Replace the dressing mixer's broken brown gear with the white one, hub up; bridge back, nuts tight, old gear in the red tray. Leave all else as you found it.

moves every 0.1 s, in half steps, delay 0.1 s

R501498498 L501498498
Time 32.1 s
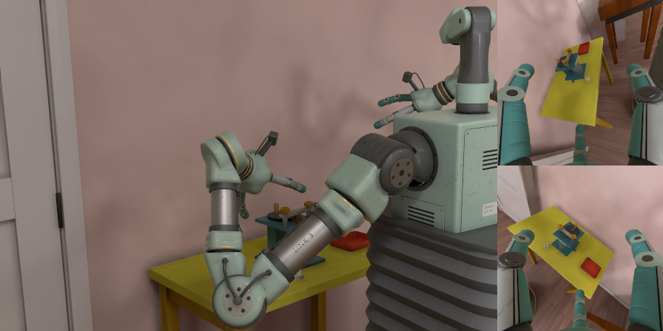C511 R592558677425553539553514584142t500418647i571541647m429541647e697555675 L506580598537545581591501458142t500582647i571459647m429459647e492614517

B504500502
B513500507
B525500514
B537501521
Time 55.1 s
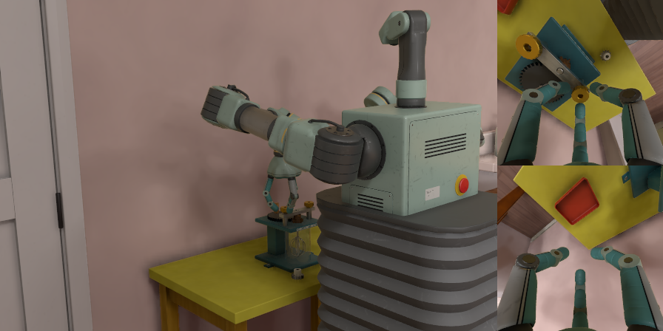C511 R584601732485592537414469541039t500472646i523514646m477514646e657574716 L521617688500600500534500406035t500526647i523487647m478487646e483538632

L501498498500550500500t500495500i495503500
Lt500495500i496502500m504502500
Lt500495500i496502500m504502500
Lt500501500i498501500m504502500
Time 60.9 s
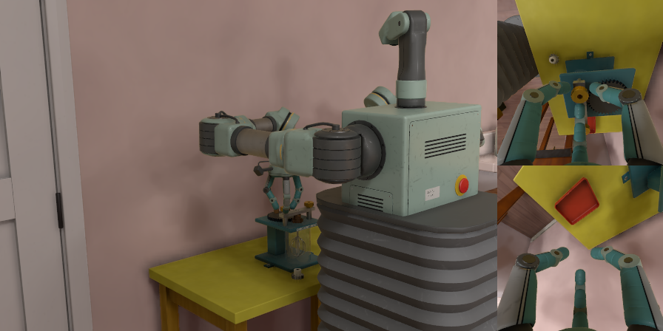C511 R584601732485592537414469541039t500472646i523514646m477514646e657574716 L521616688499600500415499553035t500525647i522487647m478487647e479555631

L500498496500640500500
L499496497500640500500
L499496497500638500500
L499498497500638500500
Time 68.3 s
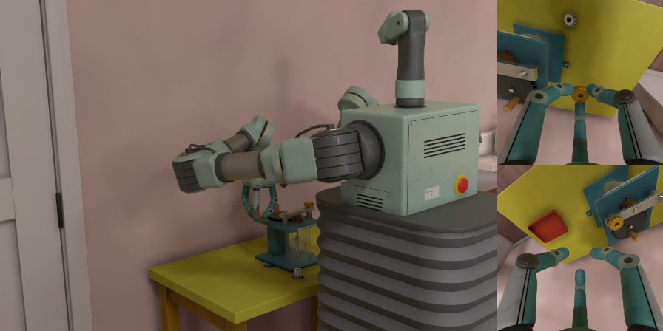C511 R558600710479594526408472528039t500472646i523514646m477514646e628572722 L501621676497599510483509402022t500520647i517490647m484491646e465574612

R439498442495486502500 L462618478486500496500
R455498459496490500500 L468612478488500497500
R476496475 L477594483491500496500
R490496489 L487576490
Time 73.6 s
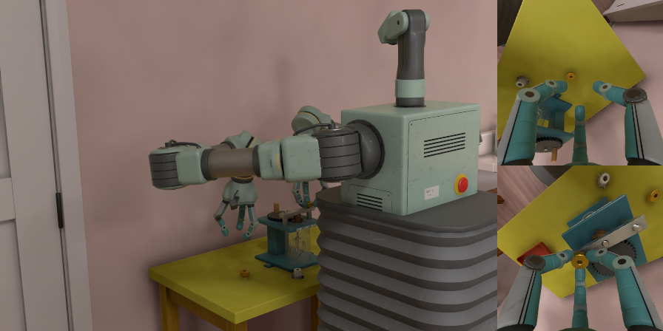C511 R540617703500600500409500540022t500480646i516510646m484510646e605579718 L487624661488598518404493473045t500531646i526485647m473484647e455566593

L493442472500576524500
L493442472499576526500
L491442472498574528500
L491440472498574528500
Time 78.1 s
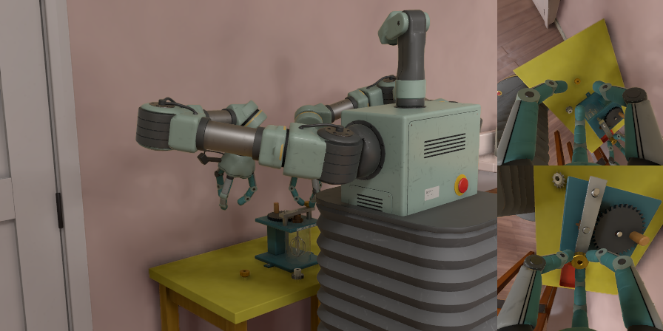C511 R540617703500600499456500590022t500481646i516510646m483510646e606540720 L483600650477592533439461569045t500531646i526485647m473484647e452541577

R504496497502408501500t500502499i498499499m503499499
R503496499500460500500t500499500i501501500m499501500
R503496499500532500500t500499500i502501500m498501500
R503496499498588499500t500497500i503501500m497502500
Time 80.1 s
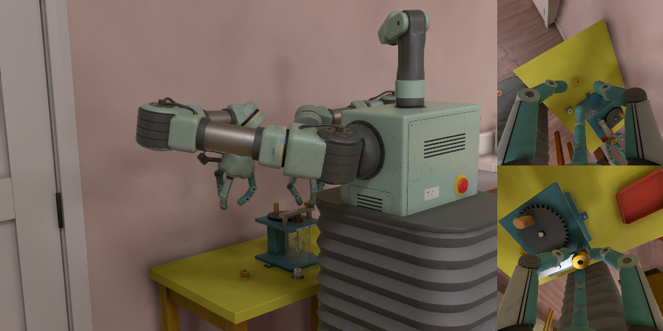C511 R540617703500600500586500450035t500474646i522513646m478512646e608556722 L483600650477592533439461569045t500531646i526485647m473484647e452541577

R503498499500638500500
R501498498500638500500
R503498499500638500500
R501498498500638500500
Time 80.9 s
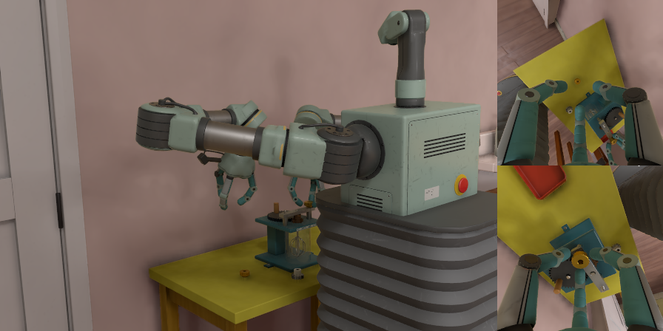C511 R540617703500600500444500417035t500474646i522513646m478512646e607568721 L483600650477592533439461569045t500531646i526485647m473484647e452541577

R503498499498638499500
R503498499500638500500
R503498499500638500500
R504498497500630500500t500504500i498498500m503498500
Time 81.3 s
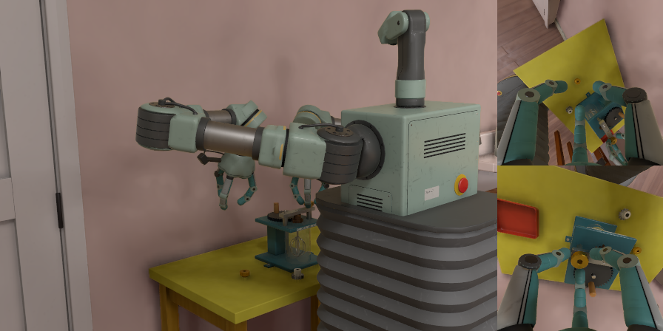C511 R540617703500600500403500474035t500474646i522513646m478512646e606572720 L483600650477592533439461569045t500531646i526485647m473484647e452541577

R501498498500592500500t500505500i497498500m504498500
R501498498500550500500
Rt500505500i497498500m504498500
Rt500505500i497498500m504498500
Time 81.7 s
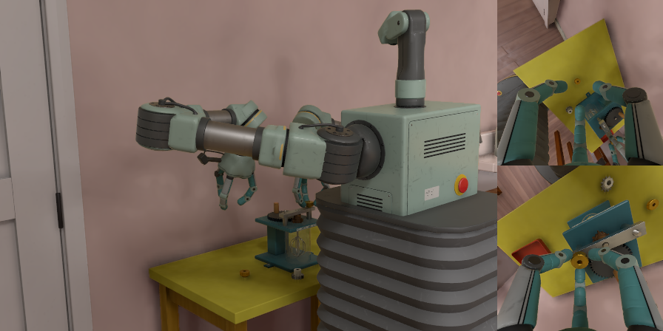C511 R540617702500600500406500533028t500479646i520511646m481511646e605577719 L483600650477592533439461569045t500531646i526485647m473484647e452541577

Rt500499500i497498500m501499500
Ri497498501m499500500
Rt500503499i499500500m502499499
R503498499500492500500t500507498i495498498m507496497
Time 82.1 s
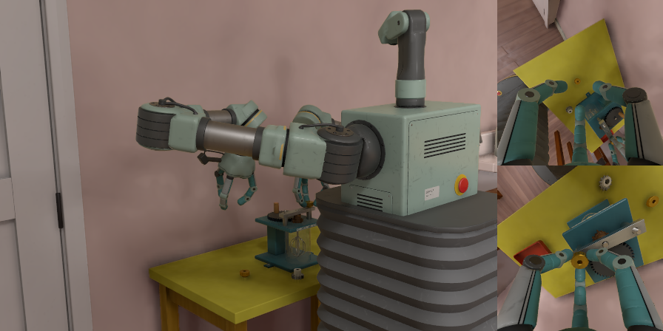C511 R540617702500600500406500535025t500479647i517510647m482510647e605577719 L483600650477592533439461569045t500531646i526485647m473484647e452541577

R503498499500454500500t500508498i495497497e499492502
R503496499500410500500i494496496m508495496
R501496498500376500500t500507497i493496496m508495496
R501496498502364501500i494496497
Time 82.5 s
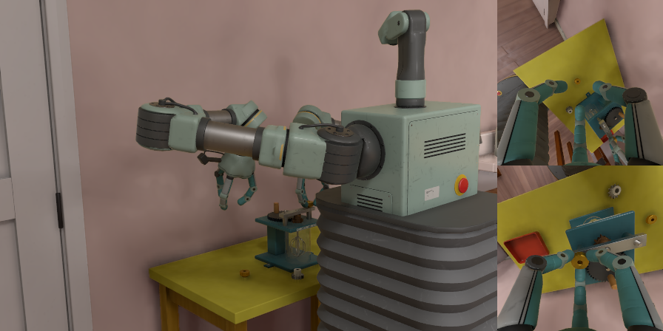C511 R540617702500600499400500504022t500481647i516510646m483510646e606576719 L483600650477592533439461569045t500531646i526485647m473484647e452541577

R501496498502362501500t500508497i493495497m509495496
R501496498501360503500t500509496i492494496m511495495
R501496498500360500500t500510496i491494495m512494495
R501496498500360500500m511494495
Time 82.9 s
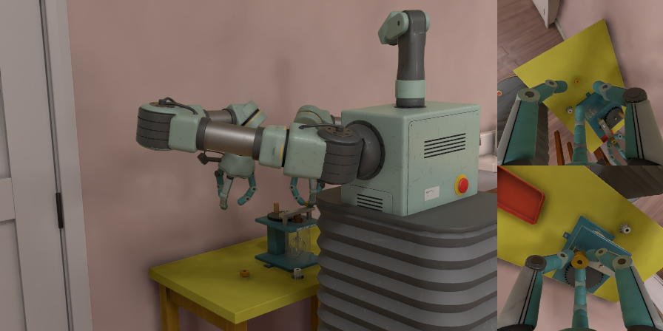C511 R540617702500600500429500430022t500481647i516509646m484510646e607569721 L483600650477592533439461569045t500531646i526485647m473484647e452541577

R501496498500362500500e501470503
R501496498500362500500i490495495
R501496498500360500500
R501496498500360500500
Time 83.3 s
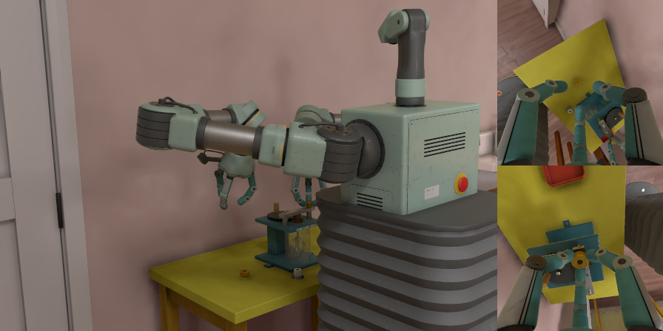C511 R540617703500600500503500400021t500481647i516509646m484510646e607563722 L483600650477592533439461569045t500531646i526485647m473484647e452541577

R501496498500360500500
R501496498499362502500
R501496498499362502500
R503496499499360502500
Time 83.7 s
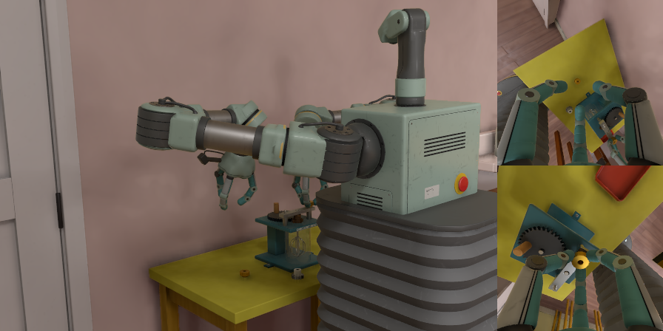C511 R540617703500600500576500435021t500482647i516510646m484510646e607556722 L483600650477592533439461569045t500531646i526485647m473484647e452541577

R501496498502360501500
R502496496502360501500
R502496496502362501500
R503496499500360500500
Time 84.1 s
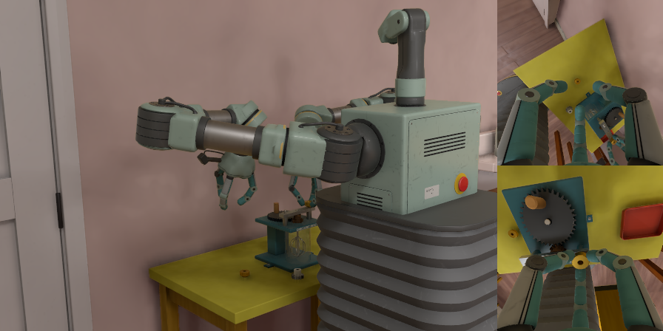C511 R540617702500600500599500512021t500482647i516510646m484510646e607551722 L483600650477592533439461569045t500531646i526485647m473484647e452541577

R503496499500360500500
R503496499500360500500
R503496499500362500500
R503496499500362500500
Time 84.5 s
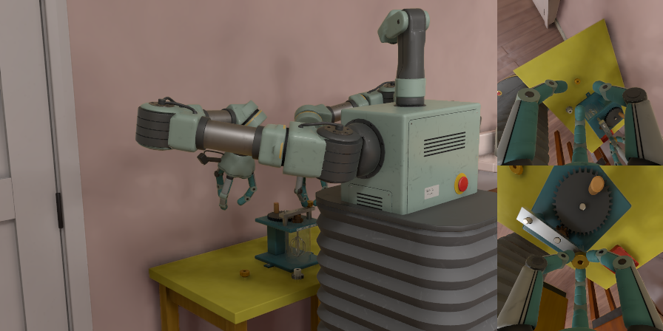C511 R540617702500600500558500581021t500482647i516510646m484510646e607545721 L483600650477592533439461569045t500531646i526485647m473484647e452541577

R503496499500362500500i491494496m512494494
R503496499500360500500
R503496499499360502500e495488496
R501496498499360502500
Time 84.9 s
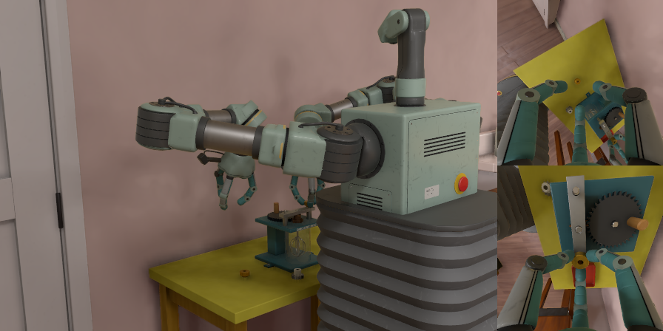C511 R540617702500600500480500598022t500482647i516510646m484510646e606541720 L483600650477592533439461569045t500531646i526485647m473484647e452541577

R501496498499360502500
R501496498502368501500t500507497i493495497m509495496
R500496500502406501500t500502499i498498499m503498499
R501498498503458499500t500499500i501500500m499500500
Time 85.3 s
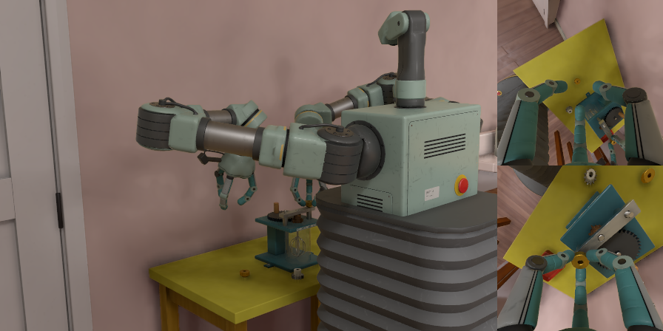C511 R540617702500600500413500549022t500481647i517510646m484510647e606538719 L483600650477592533439461569045t500531646i526485647m473484647e452541577

R503498499501530498500t500498500i502501500m498501500
R503498499501588498500t500497500i503502500m497502500
R503498499500624500500t500496500i504503500m497503500
R503498499500636500500t500495500i504503500m496502500
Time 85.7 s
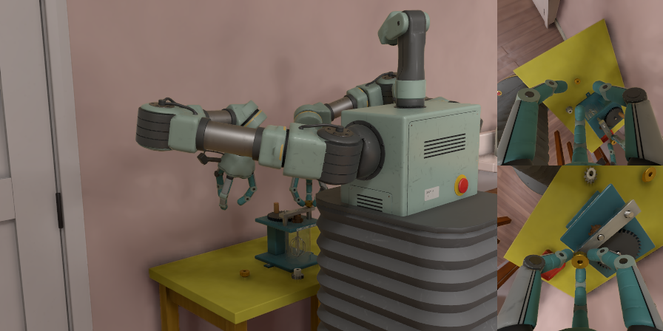C511 R540617702501600500427500568028t500478647i519511646m481512647e605538719 L483600650477592533439461569045t500531646i526485647m473484647e452541577

R503498499500638500500m497501500
R503498499500638500500
R503498499502638501500
R504498497502638501500
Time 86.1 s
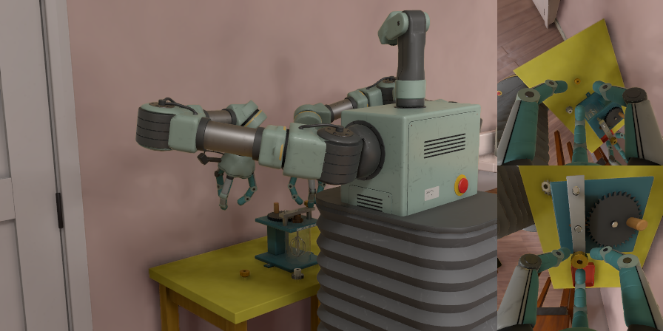C511 R540617703501600500500500600036t500474647i522513646m478513647e606541720 L483600650477592533439461569045t500531646i526485647m473484647e452541577

R501498498502638501500
R501498498500638500500
R503498499500638500500
R503498499502638501500
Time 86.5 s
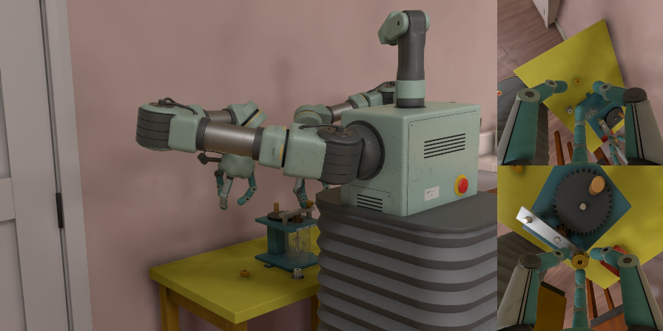C511 R540617703501600500573500569036t500474647i523513646m478513647e606545721 L483600650477592533439461569045t500531646i526485647m473484647e452541577

R503498499502638501500
R503498499502636501500e503534504
R501498498500636500500
R501498498500638500500
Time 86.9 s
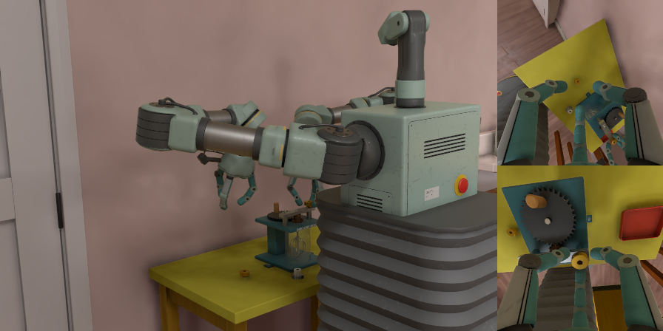C511 R540617703500600500599500484036t500474647i523513646m478513647e607552722 L483600650477592533439461569045t500531646i526485647m473484647e452541577

R501498498502638501500
R504498497502638501500
R504498497502638501500
R504498497500638500500
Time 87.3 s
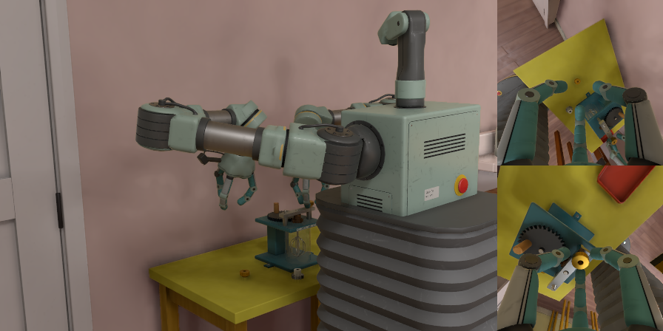C511 R540617703500600500564500423036t500474647i523513646m478513647e607556722 L483600650477592533439461569045t500531646i526485647m473484647e452541577

R501498498500638500500
R501496498500638500500
R501498498500638500500e495546496
R503498499500638500500
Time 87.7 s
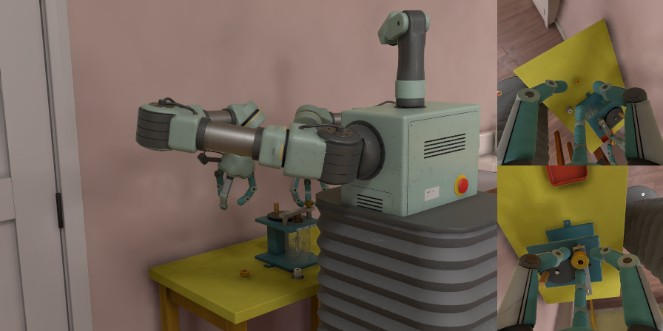C511 R540617703500600500487500401036t500474647i523513646m478513647e607561722 L483600650477592533439461569045t500531646i526485647m473484647e452541577

R503498499502638501500
R503498499502636501500
R501498498502636501500
R501498498500638500500
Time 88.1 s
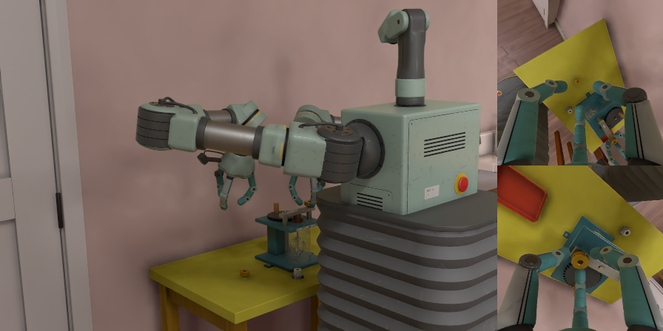C511 R540617703500600500419500441036t500474647i523513646m478513647e607569721 L483600650477592533439461569045t500531646i526485647m473484647e452541577

R501498498500638500500
R503498499500630500500t500505500i497498500m504497500
R503496499500592500500t500506500i496498500
R503498499500550500500t500506500i496498500m505497500
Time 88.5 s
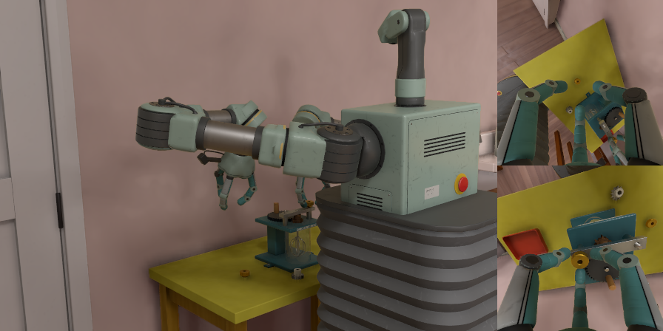C511 R540617703501600500401501516032t500476647i521513646m479512647e605575720 L483600650477592533439461569045t500531646i526485647m473484647e452541577

Rt500506500i496497500m505497500
Rt500506500i496497500m505497500
Rt500501499i496497500m501499499
Rt500504498i498499499m504498498
R501498498t500507497i494496497m508495496
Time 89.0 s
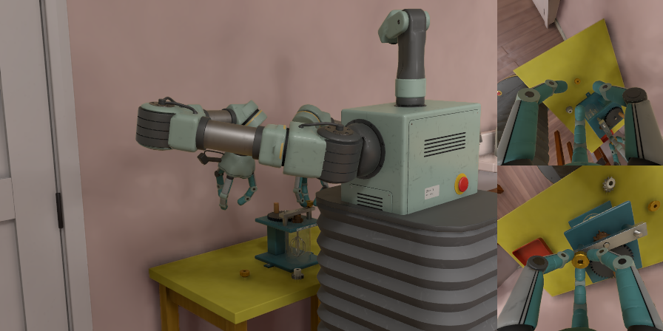C511 R540617703501600500404501529024t500480648i518510647m483510647e605576719 L483600650477592533439461569045t500531646i526485647m473484647e452541577

R501498498500492500500t500509497i493496496m509495496
R501496498500454500500m509495496
R501496498500410500500
R501496498500376500500t500509496i493495496
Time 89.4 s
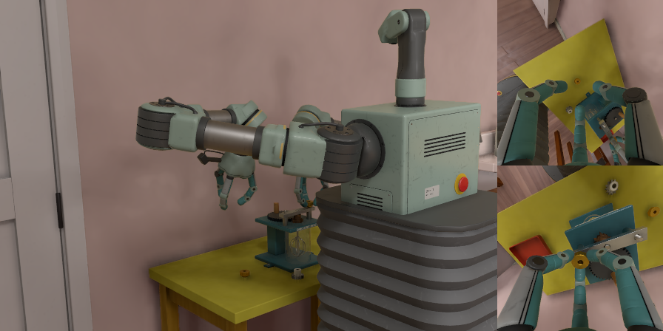C511 R540617703501600500401501516022t500481647i517510646m484509647e605576719 L483600650477592533439461569045t500531646i526485647m473484647e452541577

R501496498499364502500m509494495
R501496498499360502500t500509496i491494496m510494495
R501496498500360500500t500510495i490494495m511493494
R501496498500360500500
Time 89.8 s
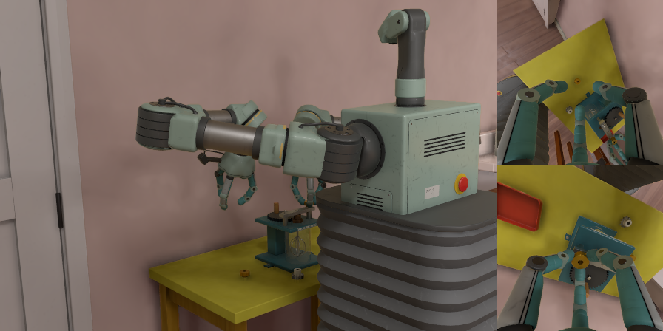C511 R540617703500600500419500441022t500482647i517510646m484509647e606569721 L483600650477592533439461569045t500531646i526485647m473484647e452541577

R504496497500362500500e498466504
R504496497498362499500t500510496
R504496497500362500500
R503496499500360500500
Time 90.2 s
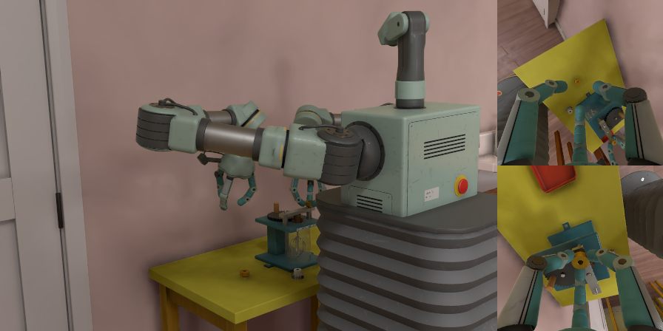C511 R540617703500600500489500401021t500482647i517510646m484509646e607563722 L483601650477592533439461569045t500531646i526485647m473484647e452541577

R503496499500360500500
R503496499500360500500
R503496499500362500500
R503496499500362500500
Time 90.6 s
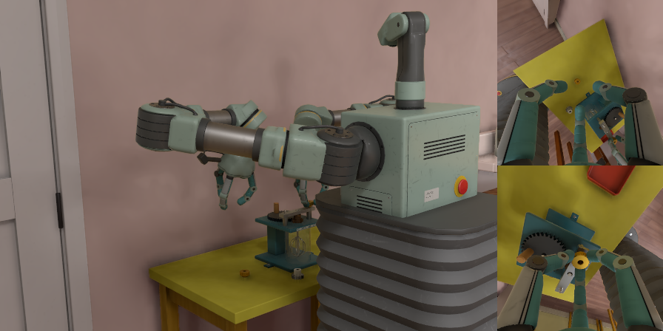C511 R540617703500600500566500425021t500482647i516510646m484509647e607556722 L483600650477592533439461569045t500531646i526485647m473484647e452541577

R503496499500362500500
R503496499500360500500
R503496499500360500500
R503496499500360500500
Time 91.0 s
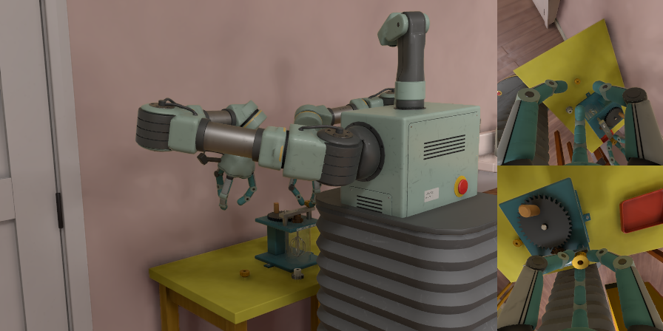C511 R540617702500600500600500497021t500482647i516510646m484509647e607551722 L483600650477592533439461569045t500531646i526485647m473484647e452541577

R503496499500360500500
R503496499500360500500
R503496499500360500500
R502496501500362500500
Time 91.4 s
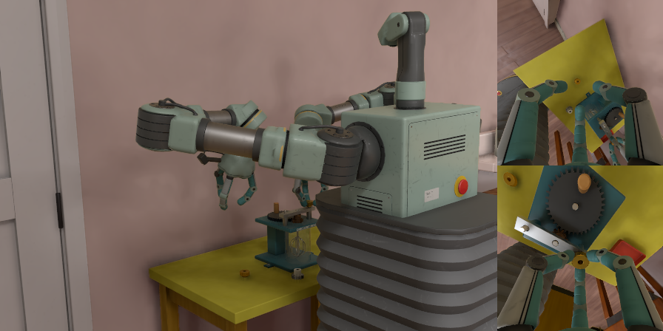C511 R540617702500600500570500572021t500482647i516510646m484509647e607546721 L483600650477592533439461569045t500531646i526485647m473484647e452541577

R502496501500362500500
R502496501500362500500
R502496501500360500500
R503496499500360500500i491493495m512494494
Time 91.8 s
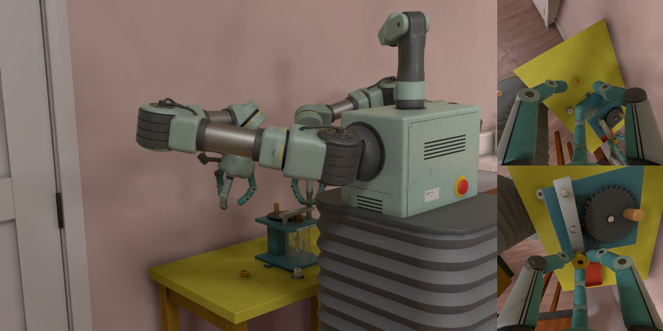C511 R540616702500600500495500600021t500482647i516510646m484509647e606542720 L483600650477592533439461569045t500531646i526485647m473484647e452541577

R500496500500360500500
R501496498500360500500
R501496498500368500500t500508497i493495497m509495496
R501496498500406500500t500503499i497498499m503498499
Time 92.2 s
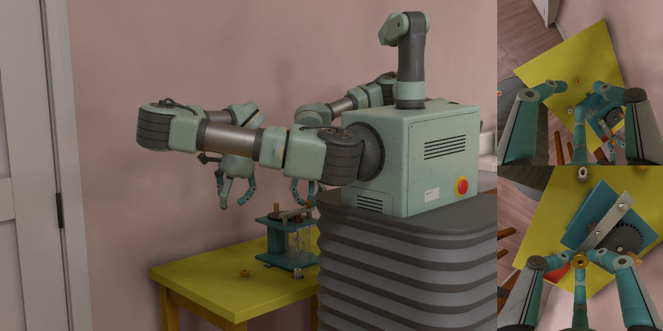C511 R540616703500600500417500556022t500482647i517510646m484509646e605537719 L483600650477592533439461569045t500531646i526485647m473484647e452541577

R501498498500458500500t500499500i501501500m499500500
R501498498499530502500t500498500i502501500m498501500
R501498498499586502500t500497500i503502500m497502500
R504498497500624500500t500496500i504502500m497502500
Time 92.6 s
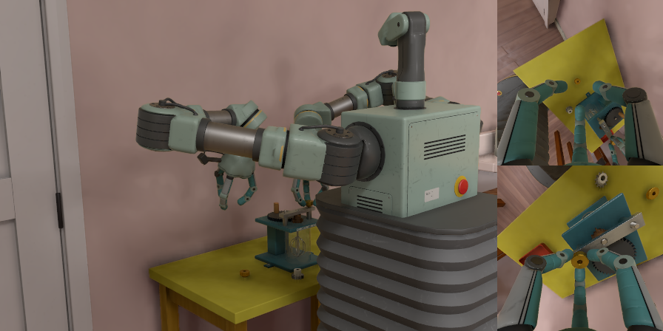C511 R540616703500600500417500556027t500479647i519511646m482510647e606537719 L483600650477592533439461569045t500531646i526485647m473484647e452541577

R504498497500636500500t500494499m496502500
R503498499500638500500t500496499m497502500
R503498499500636500500t500498499e501530507
R503498499500636500500
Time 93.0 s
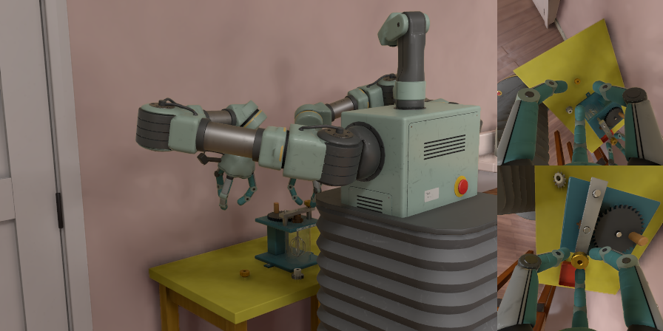C511 R540616703500600500474500596035t500474647i522512646m478512647e606539720 L483600650477592533439461569045t500531646i526485647m473484647e452541577

R503498499500638500500t500501500
R503498499500638500500
R504498497500638500500
R501498498500638500500
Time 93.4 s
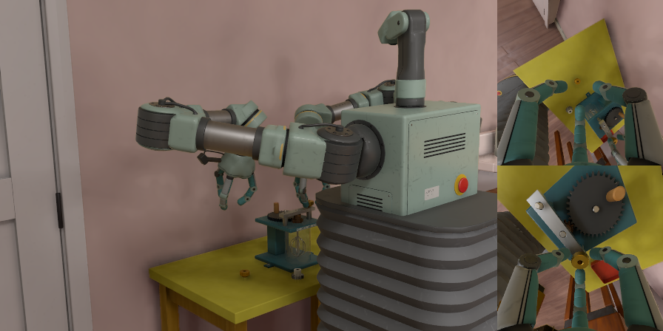C511 R540616703500600500552500586035t500474646i522512646m478513647e607544721 L483600650477592533439461569045t500531646i526485647m473484647e452541577

R502498496500638500500
R501498498500638500500
R503498499500636500500
R503498499500636500500
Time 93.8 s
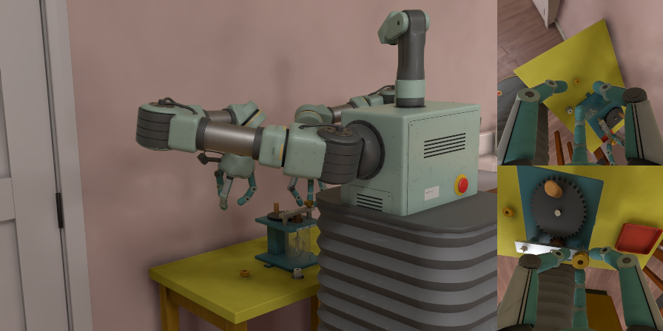C511 R540616702500600500599500511035t500474646i522512646m478513647e607550722 L483600650477592533439461569045t500531646i526485647m473484647e452541577

R503498499500636500500
R501498498500638500500
R501498498500638500500
R501496498500638500500
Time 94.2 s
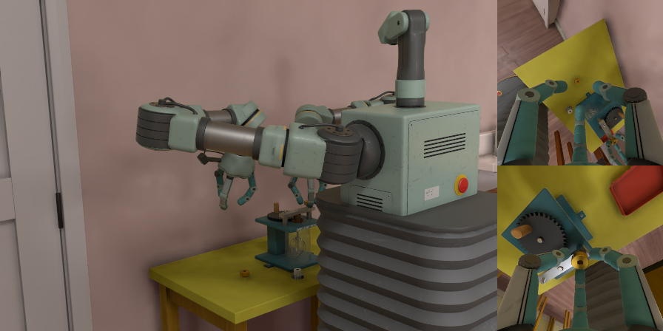C511 R540617702500600500582500443035t500474646i522512646m478513647e608553722 L483600650477592533439461569045t500531646i526485647m473484647e452541577

R503498499500638500500e498540499
R503496499500638500500
R504498497500636500500
R502498496500636500500
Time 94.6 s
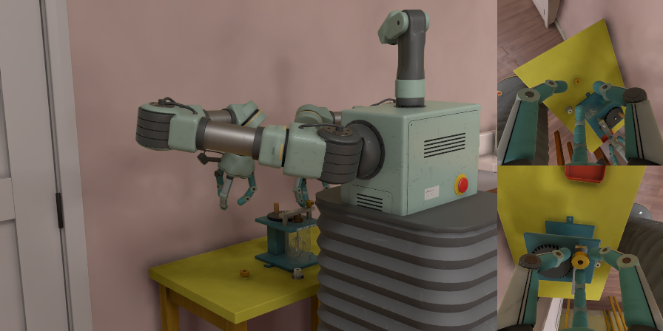C511 R540616703500600500515500401035t500474646i522512646m478513647e608559722 L483600650477592533439461569045t500531646i526485647m473484647e452541577

R502498496500636500500
R501498498500638500500
R503498499500638500500
R503498499500638500500
